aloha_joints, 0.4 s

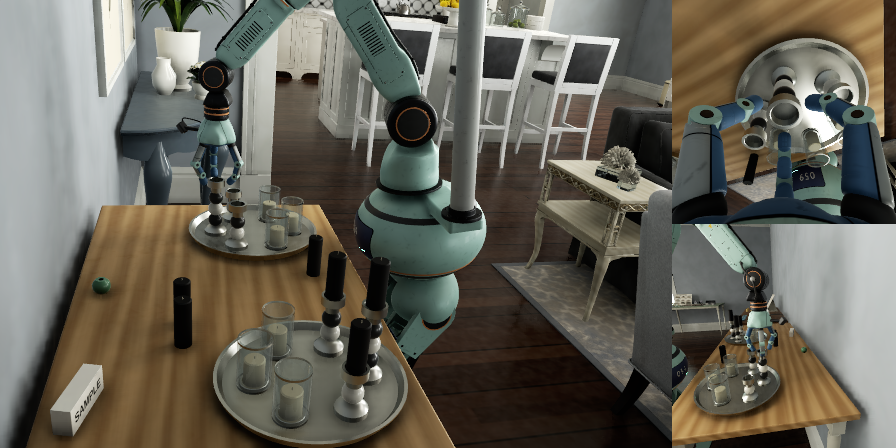R joints 12 22 112 2 39 132, 426 -94 156, -1 0 -100, -83 -56 0, 55, tips 0 -35 146, 31 17 146, -30 18 146. Torso joints 280. Base. Camera 488 1328 650, -24 -89 -39, -97 22 9
[0.211, 0.380, 1.957, 0.042, 0.682, 2.305, 0.39, 0.000, -0.035, 0.146, 0.031, 0.017, 0.146, -0.030, 0.018, 0.146, 0.280, 0.000, 0.000, 0.000]

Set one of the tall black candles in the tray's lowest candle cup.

[0.153, 0.245, 2.060, 0.027, 0.710, 2.133, 0.36, 0.000, -0.035, 0.147, 0.030, 0.017, 0.146, -0.030, 0.017, 0.146, 0.280, 0.000, 0.000, 0.000]
